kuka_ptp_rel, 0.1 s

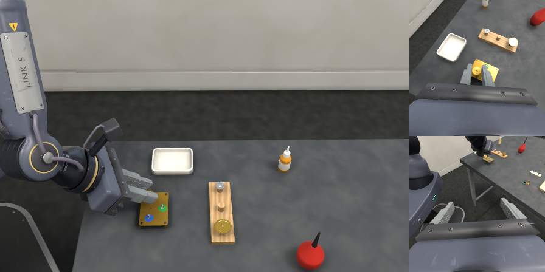R joints -5 36 -2 88 38 74 61, 468 -29 159, -22 80 -55, 96 29 4, 110. L joints 11 25 2 120 -90 59 -45, 414 422 45, 15 68 -72, 98 -22 0, 21. Torso joints 425. Camera 833 235 667, -55 41 -73, 58 82 2

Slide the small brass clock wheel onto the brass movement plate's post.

L: GRIP(18.5)
